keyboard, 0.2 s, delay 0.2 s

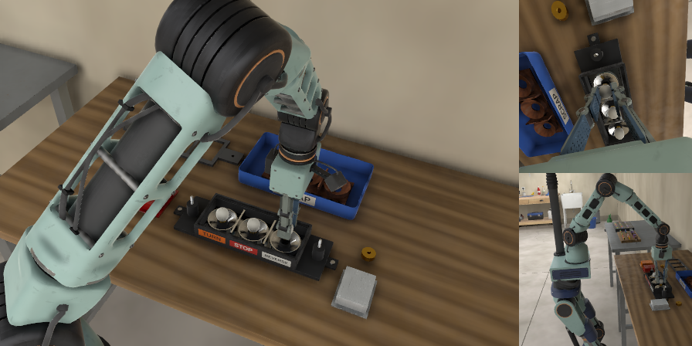R 84 724 634, -1 100 1, -38 0 -92, 23. Base. Camera 1660, 3 68 73, 100 -4 0

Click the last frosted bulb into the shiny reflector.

> f14 x23
